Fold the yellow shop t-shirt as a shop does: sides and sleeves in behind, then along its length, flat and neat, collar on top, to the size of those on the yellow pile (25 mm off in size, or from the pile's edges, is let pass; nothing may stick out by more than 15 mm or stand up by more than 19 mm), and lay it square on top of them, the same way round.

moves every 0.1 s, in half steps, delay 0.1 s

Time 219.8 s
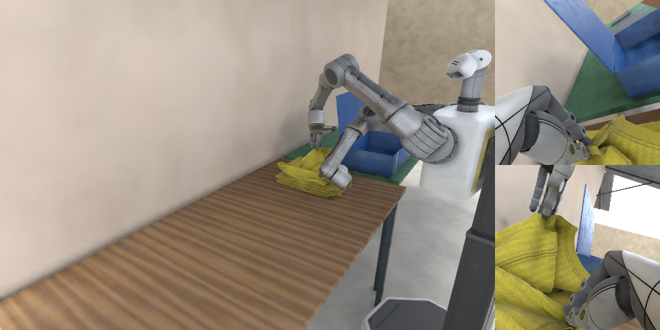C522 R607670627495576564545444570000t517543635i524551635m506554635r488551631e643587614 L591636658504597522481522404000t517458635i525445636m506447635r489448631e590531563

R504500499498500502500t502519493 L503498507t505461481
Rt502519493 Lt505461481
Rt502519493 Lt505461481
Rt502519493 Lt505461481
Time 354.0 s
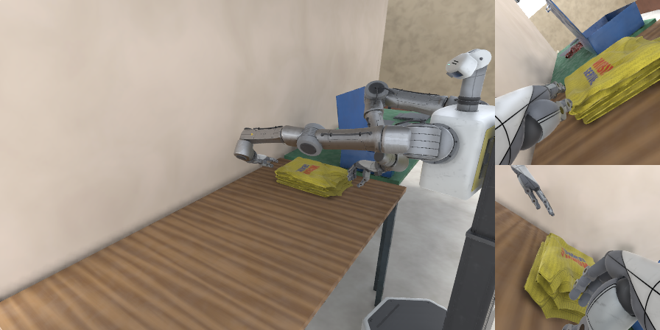C522 R625661598479593531447463576033t515526634i525575635m506575635r488575631e649564621 L520662625513597519443523421039t530395601i529345604m504334610r481343606e565594555

L516470486496480501500e480402473
R504498499 L521464495497480504500e489416482
L521466497495480503500
L521468497496480501500
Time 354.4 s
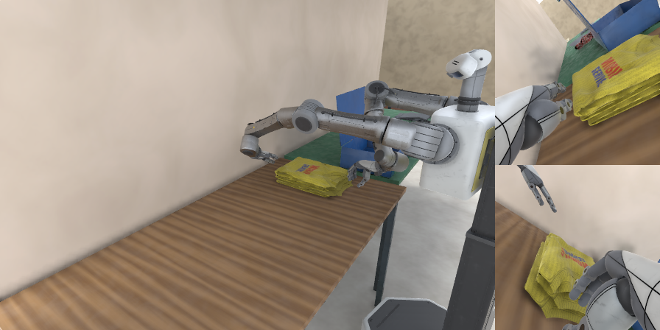C522 R625661598479593531447463576033t515526634i525575635m506575635r488575631e649564621 L523656624509598517455519413039t530395601i529345604m504334610r481343606e559569548

L521470495496478501500
L523470497496478501500
L525470498495480503500
L525472498493480503500
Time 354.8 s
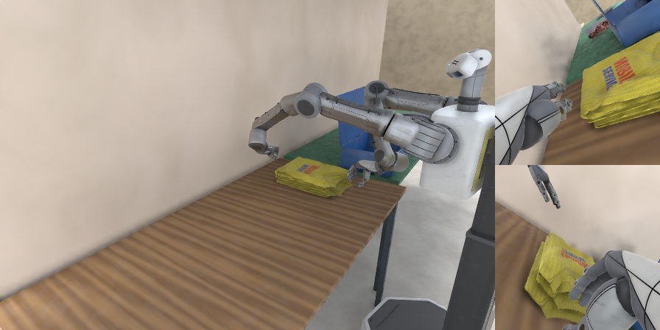C522 R625661598479593531447463576033t515526634i525575635m506575635r488575631e649564621 L527650623506599515469516406039t530395601i529345604m504334610r481343606e560554544

L525474496494480501500
L525476496496480501500
L525476496496478501500
L527476496496478499500
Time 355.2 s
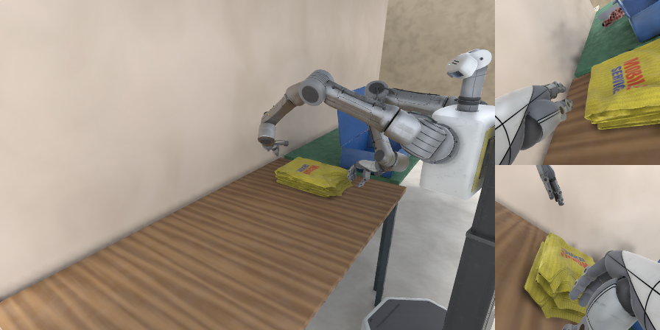C522 R625661598479593531447463576033t515526634i525575635m506575635r488575631e649564621 L531646623502599512482513402039t530395601i529345604m504334610r481343606e564542543

L529476496496480499500
L531478497494480501500
L533478499494480501500
L533480497494480499500
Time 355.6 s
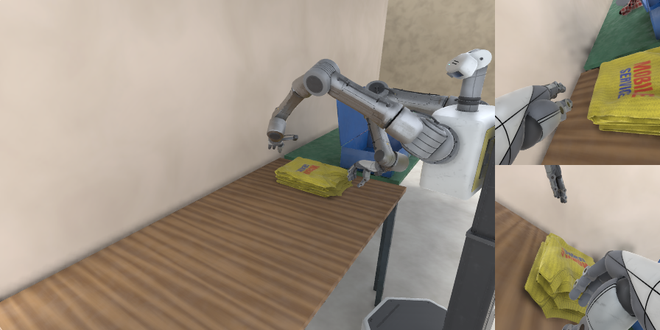C522 R625661598479593531447463576033t515526634i525575635m506575635r488575631e649564621 L537641622501600509500509400039t530395601i529345604m504334610r481343606e567533541

L531484497496482499500
L521490497500488500500
L510494500
hold
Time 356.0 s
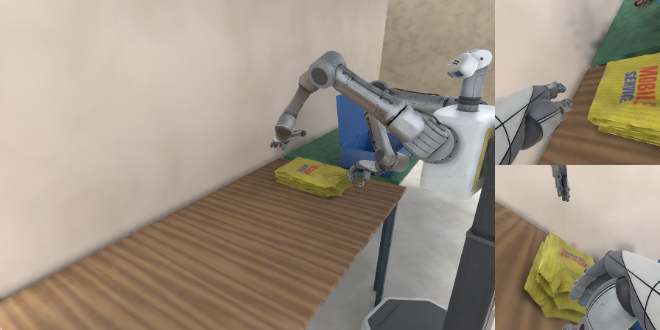C522 R626661598479593531447463576033t515526634i525575635m506575635r488575631e649564621 L542638621500600507512507401039t530395601i529345604m504334610r481343606e572527541

hold
hold
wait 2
L502498498
L500500500
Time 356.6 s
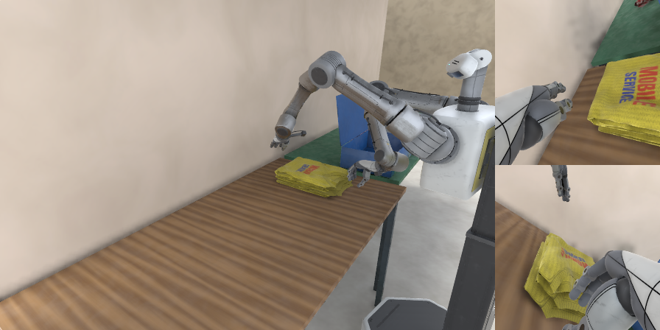C522 R625661598479593531447463576033t515526634i525575635m506575635r488575631e649564621 L542638621500600507511507401039t530395601i529345604m504334610r481343606e572527541

hold
hold
hold
L505498493
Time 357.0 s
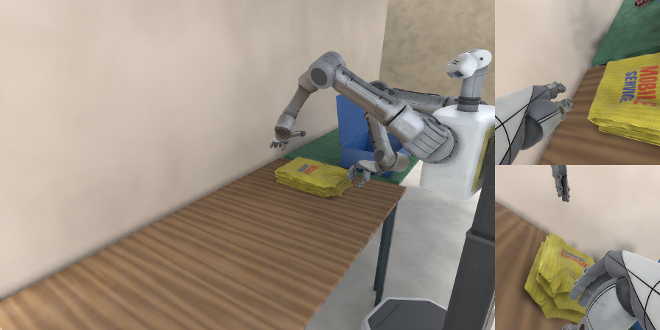C522 R625661598479593531447463576033t515526634i525575635m506575635r488575631e649564621 L541639621500600507511507401039t530395601i529345604m504334610r481343606e571527541

L509498483
L512498473
L513498466
L514498460
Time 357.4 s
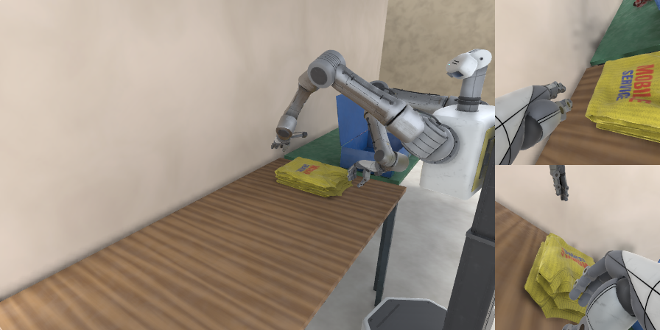C522 R625661598479593531447463576033t515526634i525575635m506575635r488575631e649564621 L542639617500600507511507401039t530395601i529345604m504334610r481343606e571526538

L516498458
L518498458
L516500458500500498500
L516500460502502498500
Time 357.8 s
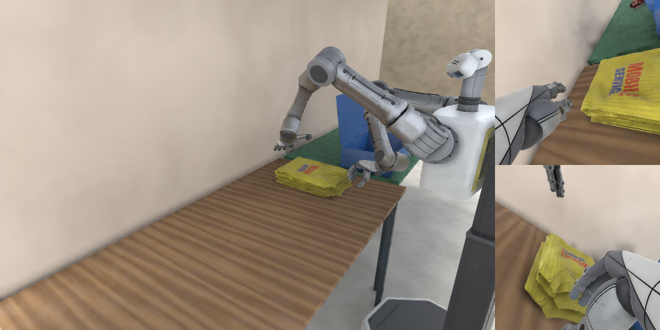C522 R625661598479593531447463576033t515526634i525575635m506575635r488575631e649564621 L546639608500600508512508401039t530395601i529345604m504334610r481343606e568523530

L513500466
L509498479
hold
hold
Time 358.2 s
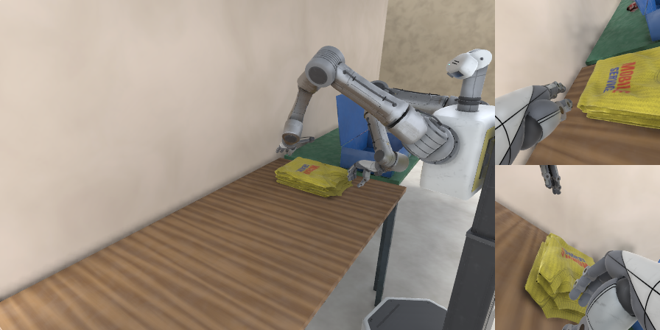C522 R625661598479593531447463576033t515526634i525575635m506575635r488575631e649564621 L547639602501600509511509401039t530395601i529345604m504334610r481343606e566523523

L504498501
hold
hold
R503496507 L504500499500502500500
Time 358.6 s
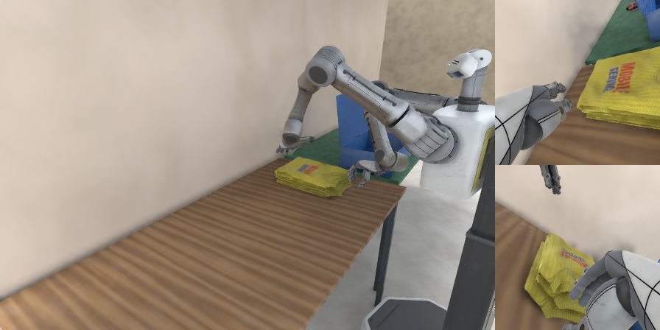C522 R625661598479593531447463576033t515526634i525575635m506575635r488575631e649564621 L547639602501600509511508401039t530395601i529345604m504334610r481343606e566523523

R504492517498500498500 L506500499498504502500
R504488527496498497500 L509504497498508502500
R505486535494498497500 L509506497496512501500
R504486541494500497500 L509508495496514501500
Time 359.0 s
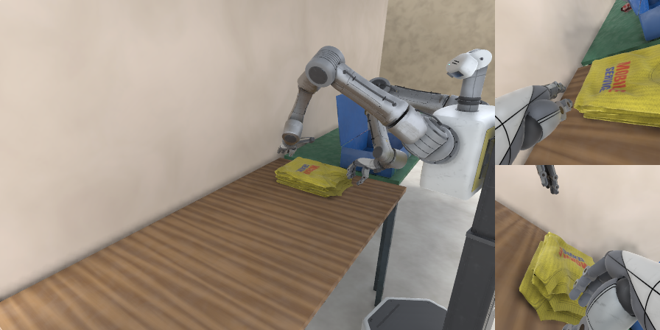C522 R626659602480594529446465577033t515526634i525575635m506575635r488575631e651561624 L548640602501600507506507400039t530395601i529345604m504334610r481343606e566523524

R503484545494500497500 L510506498496514501500
R501484545494498497500 L513508496496514501500
R502486543495498495500 L513510496496514501500
R502488543495500495500 L515510496496514501500
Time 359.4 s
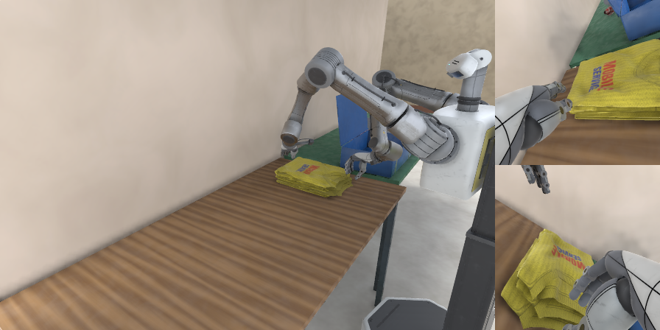C522 R626657610482595525445469578033t515526634i525575635m506575635r488575631e660553632 L550642601501600504497504400039t530395601i529345604m504334610r481343606e566524525

R499490544494500497500 L515510496496514501500
R499492544494500497500 L515512496496514501500
R500492542494500497500 L517512496496514501500
R500494542494500497500 L517512496494514501500
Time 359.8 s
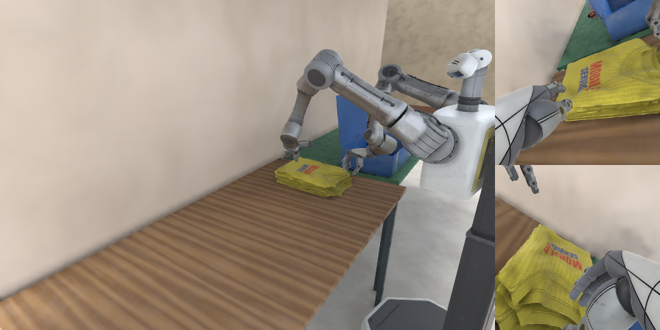C522 R625655621485597521444475579033t515526634i525575635m506575635r488575631e669548639 L552645600500600500485500401039t530395601i529345604m504334610r481343606e565526527

R497496544495498495500 L517514494494514501500
R497498544495498495500 L519514497496514501500
R495498544494498497500 L519514497496514501500
R495500544494500497500 L519514495496514501500
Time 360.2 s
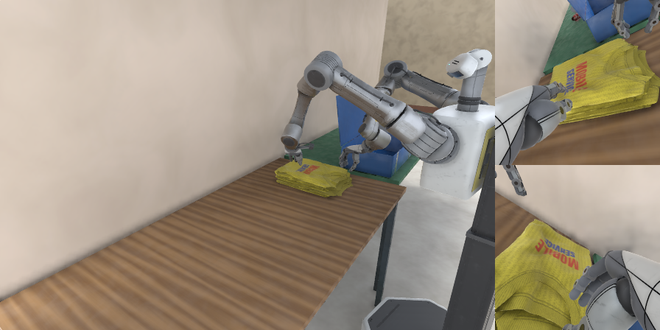C522 R624655630489598516442480579033t515526634i525575635m506575635r488575631e678544644 L556649599499600497474497403039t530395601i529345604m504334610r481343606e566527530

R495500546494500497500 L519516495496514501500
R493500545494498497500 L519516495496514501500
R491502545496498497500 L521514497496514501500
R492502543496498497500 L523514497498514502500
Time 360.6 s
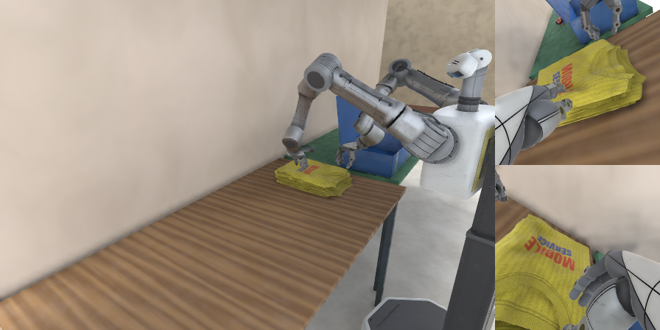C522 R622655640491599512441485579033t515526634i525575635m506575635r488575631e685543648 L559653598497600494464493407039t530395601i529345604m504334610r481343606e567529534

R492504541494498497500 L525518498498514500500
R490504541494498497500 L527520498498514500500e507516531
R490504541495498495500 L530522500498514502500e513516536
R488506541495500495500 L532522503498514502500e511518534
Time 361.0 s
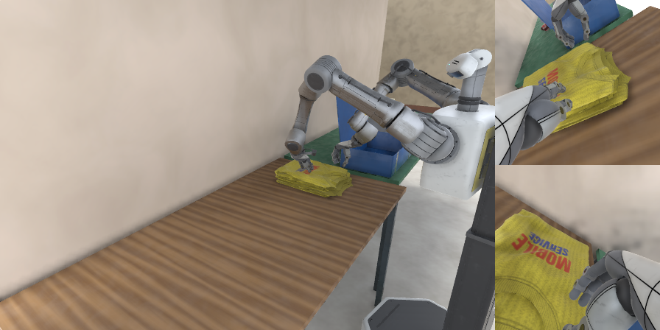C522 R620657649494599508439490579033t515526634i525575635m506575635r488575631e689543650 L564657598496600492454491411039t530395601i529345604m504334610r481343606e568531538

R488510539494500497500 L534522501498514500500e506520529
R487514534496500497500 L532520501500514500500e507520531
R489516531496500497500 L530520500500514500500
R491514523496500497500 L524518502498512500500
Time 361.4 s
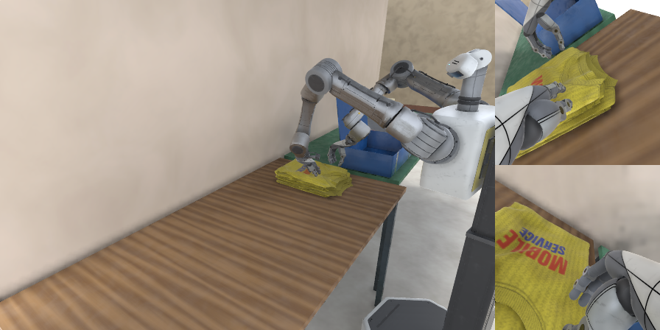C522 R617659657497600505439494579033t515526634i525575635m506575635r488575631e689544651 L570661599494600492446490416039t530395601i529345604m504334610r481343606e570533544

R494510515 L518512501
R497504506 L510504500500502500500
hold
hold
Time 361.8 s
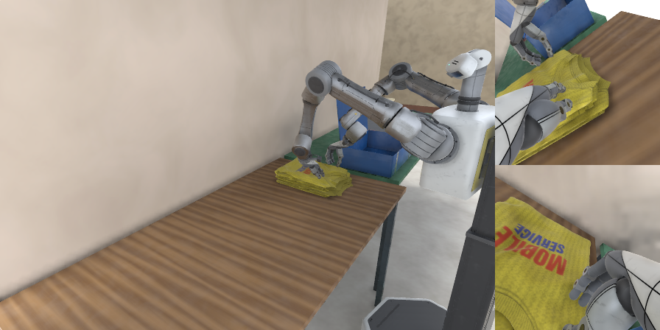C522 R616662661498600503439497579033t515526634i525575635m506575635r488575631e689547651 L574665599494599491442489420039t530395601i529345604m504334610r481343606e571535547

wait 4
R502498498 L500498498
hold
hold
hold
R502506498 L500506498
R502512498 L500514498
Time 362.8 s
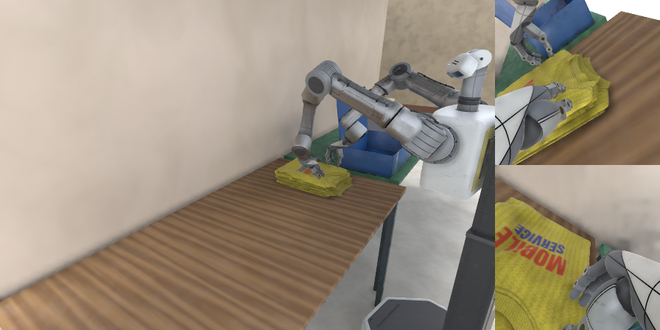C522 R616662660498600503439496579033t515526634i525575635m506575635r488575631e689547651 L574664599494599491442490419039t530395601i529345604m504334610r481343606e570535547

R502516498 L502520500
R502518498 L502522500
R502520498e488518500 L502520498
R502520498e486516498 L502518498
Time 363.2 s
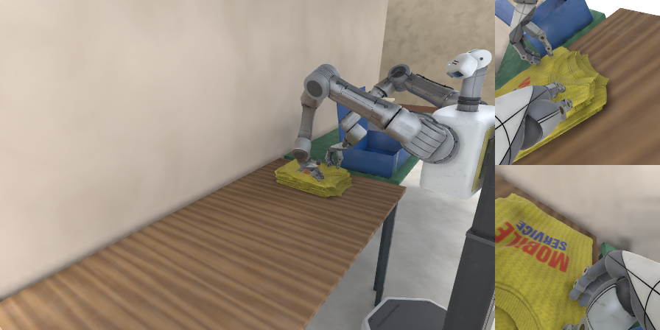C522 R616665660498600503439496579033t515526634i525575635m506575635r488575631e688550652 L574669599494599491442489419039t530395601i529345604m504334610r481343606e569539548

R502516498 L500516498
R502514498500500500500 L500514498
R502512498 L502512498
R502512498 L502512498e502516514
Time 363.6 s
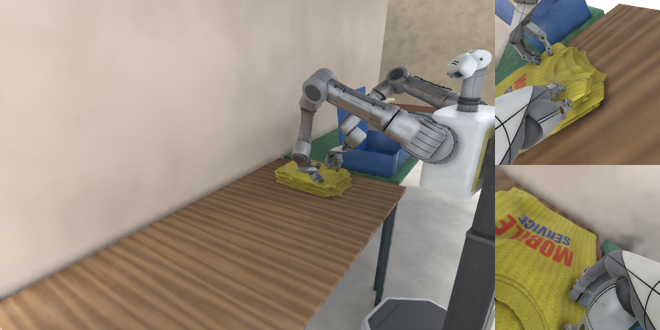C522 R616669660498600503439496579032t515526634i525575635m506575635r488575631e686552652 L574673599494599491442490419040t530395601i529345604m504334610r481343606e568542548

R502508498 L500510498m501501501e506512517
R502508500 L500506498
hold
Lm501503502
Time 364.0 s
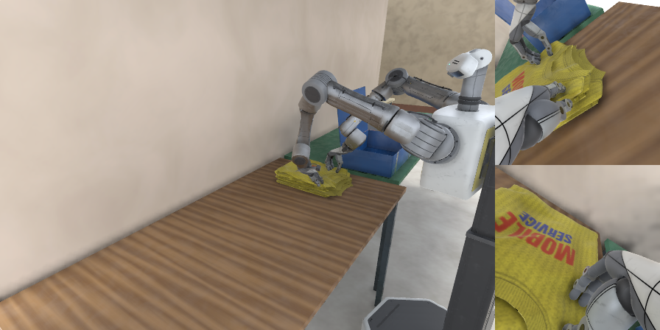C522 R616671660498600503439496579032t515526634i525575635m506575635r488575631e686554652 L574675599494600492442490419040t530395601i529345604m504333608r481343606e568544550

R502506498 Lm501503503
Rt500501500 Lm501503503
Lm501503504
Lm501504504
Rm500501500
L502502498m501504504
R505504497t500501501m500501501 L505502497m501504505
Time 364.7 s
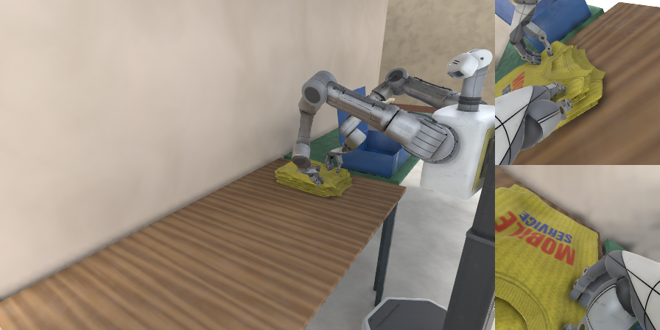C522 R616671660498600503439497579032t515526634i525575635m506575635r488575631e685554652 L574675599495600492442491419040t530395601i529345604m505334609r481343606e567544549

R507504495 L505502495
R507504495t500500501 L507502493
R507504495 L507502493498502502500
R509504495t500498500m500499500 L507502493m502504505
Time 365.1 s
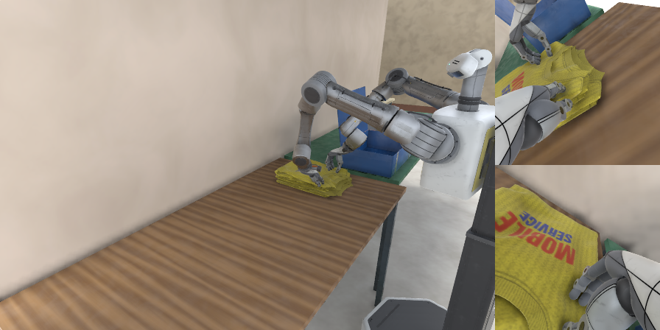C522 R616671660498600503439496579031t515529634i525576635m506576636r488575631e686553652 L575675598495600493442491419040t531395601i529345604m503334609r481343606e567544549

R509506493t499496500 L507500493m503504506
Rm500498499 L507500493m504505506
R507504495t499494500
Rt499493501i499498500m500497499 Lm505504504
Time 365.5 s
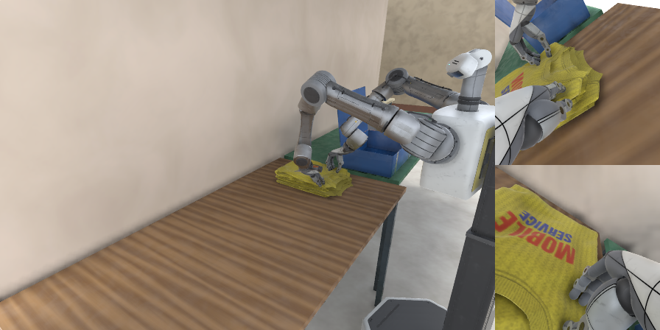C522 R617671659498600503439496579030t515530634i525576635m506577636r488575631e686553652 L575675598494600493442491419040t531395601i529345604m502334610r481343606e567544548

Lm505505505
Rt499494501 Lm506505505
Rt499494501
Rt499494501
Rt499494501i500499500m500499500
Rt499494501 Lm505504505
Rt499494501
Rt499494501i501498500
Lm505505505
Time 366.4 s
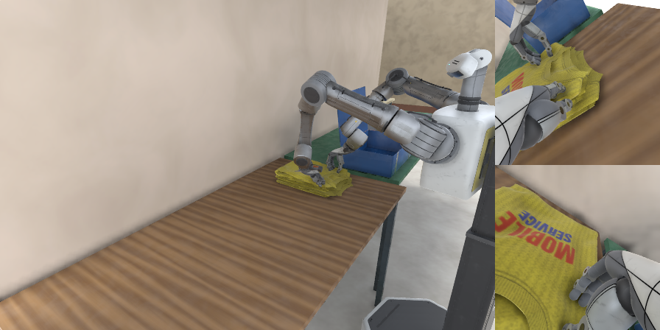C522 R617671659498600503439496579031t515527634i524575636m507574635r488576631e686553652 L575675598495600493442491419039t531395601i529345604m504334610r481343606e567544548

Rm500500501
hold
Ri500499499
hold
Ri499500499
Lm505504504
hold
Rm500500499
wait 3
Ri500500501
Rm500500501
hold
hold
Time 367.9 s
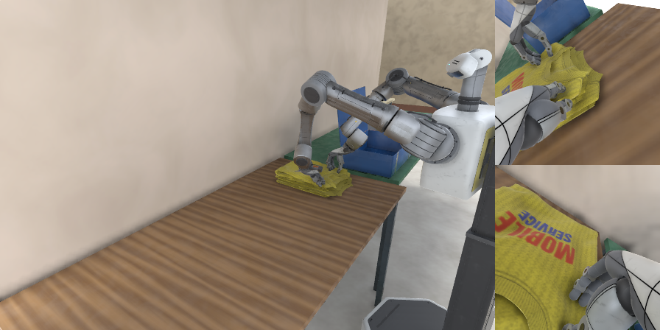C522 R617671659498600503439496579032t515526634i525575636m507575635r488576631e686553652 L575675598495600493442491419039t531395601i529345604m505334610r481343606e567544548

Lm504504505
Ri501500500
hold
Rt499495500
hold
R505504495 L505502497
R507504493 L507502495
R509504491i499500500 L509502493
R509504491 L509502491
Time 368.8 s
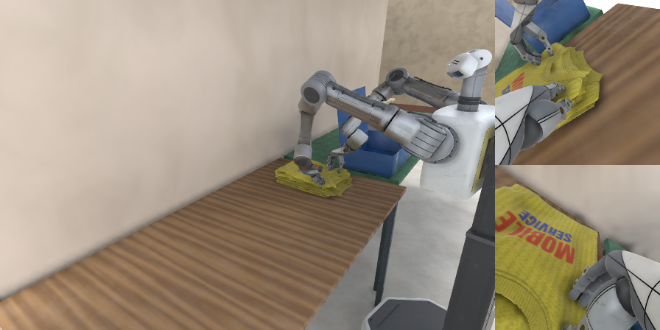C522 R617671659498600503439496579033t514526634i525575636m507575636r488576631e686553653 L576675598495600493442491419039t531395601i529345604m505334610r481343606e567544548

R509504491i499499499m500500499 L509502491m504505504
R509504493 L509502493
R509504493i500498499m500499499 L509502493
R509504493t500504500i500496500m500498500r500497500
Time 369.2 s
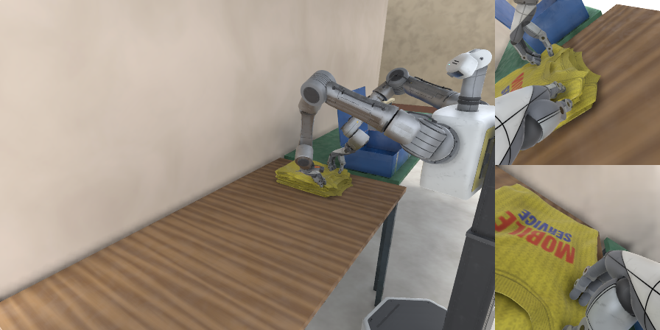C522 R618671658498600503439496579035t514525634i525576635m507576635r488576631e687553653 L577675597495600493442491419039t531395601i529345604m505334610r481343606e566544547

Rt501513497i500492498m500495499r500494500 L505502495
Rt502521494i499488497m500493498
Rt501518495r500496500
Rt500506499i500496500m500497500 Lm503504505
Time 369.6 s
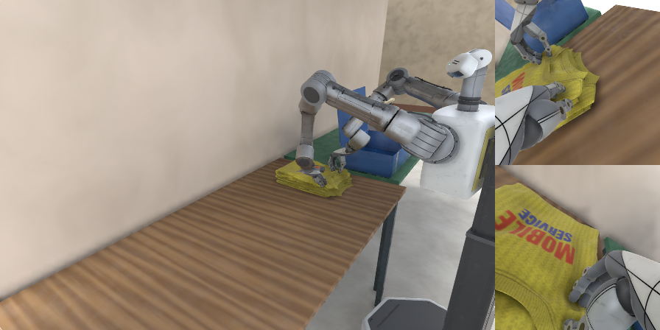C522 R619671657498600503439496579024t516532633i525571634m507573634r488572631e687553653 L577675596495600493442491419039t531395601i529345604m505335610r481343606e566544547

Rt498496502i500500501r500497500
Rt498493503i500501501m500499501r500497500
Rt498494502i500501501r500496500
Rt498494502i500502501m500499501 Lm504504504
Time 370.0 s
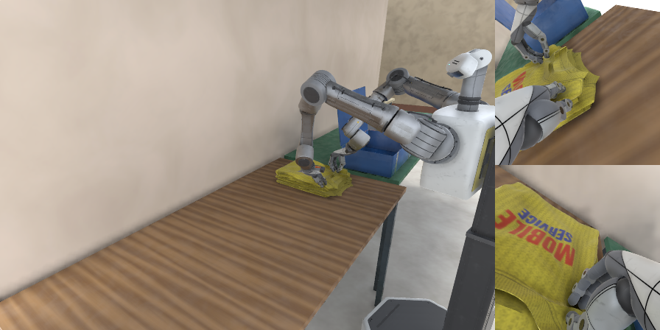C522 R619671657498600503439496579011t517540631i524566634m507570634r488568631e687553653 L577675596495600493442491419039t531395601i529345604m505335610r481343606e566544547

Rr500497500
Rt499495502i501502501 Lm504503504
hold
Rr500499500
Rm500499500r500498500
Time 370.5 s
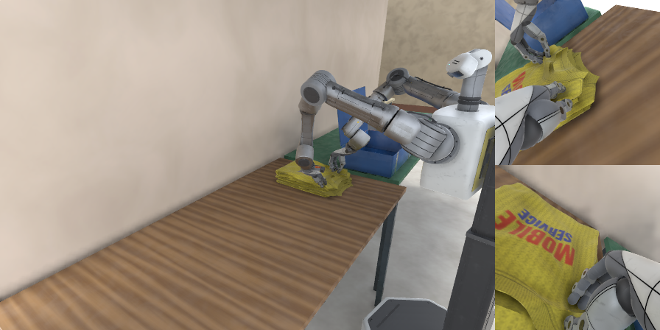C522 R619671657498600503439496579016t516536633i525567635m507569635r488564631e687553653 L577675596495600493442491419039t531395601i529345604m505334610r481343606e566544547

hold
R502498498
R502490498
R502482498498500500500m500499500
R502476498496500497500
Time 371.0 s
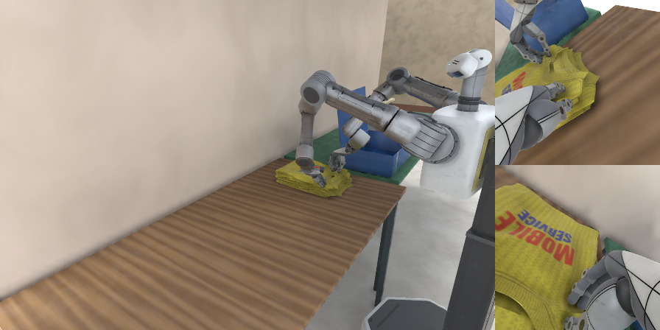C522 R619670657498600503439496579017t516535634i525567635m507569635r488563631e687552653 L577675596495600493442491419039t531395601i529345604m505334611r481343606e566544547

R504474499495500495500i500499500m500499500 Lm504504503
R504472499491500493500
R506476499489500492500t500497500i500503500m500503500r500509500
R507480497489500492500t499494500i500507500m500507500e512492502
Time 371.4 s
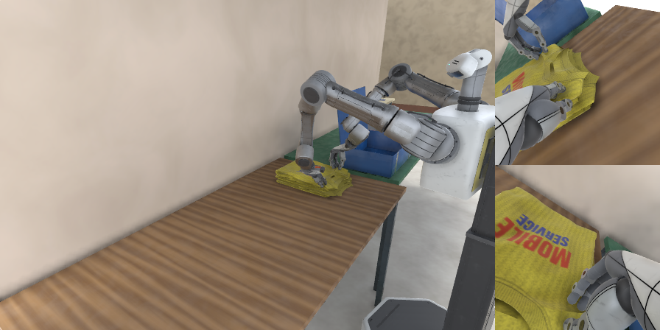C522 R620665657501600499439502579018t516533634i525567635m507568635r488562631e689547652 L577675596495600493442491419039t531395601i529345604m505335610r481343606e566544547

R507484495491500493500t499494500i500507500r500510500e517502509
R507486495491500493500r500506500e519508511 Lm503503504
R509490495489500492500
R509492495489500492500
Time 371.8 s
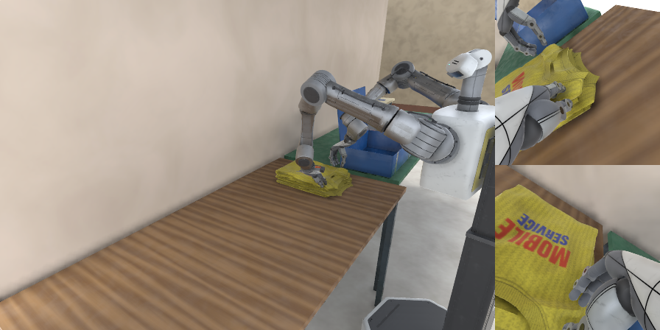C522 R621662656507599492439511579031t515527634i525574635m507574635r488574631e693546653 L577675596495600493442491419039t531395601i529345604m505335610r481343606e566544547

R509492493489500492500
R509492491489500492500
R511494494491500495500 Lm504503504
R511496494491500495500
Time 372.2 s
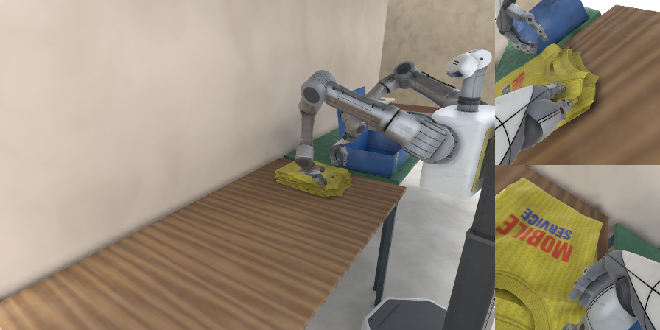C522 R623660655513598484440521577032t515527634i525575635m507575635r488575631e695546654 L577675596495600493442491419039t531395601i529345604m505334610r481343606e566544547

R509496493493500495500
R507498493495500495500
hold
Lm504503503
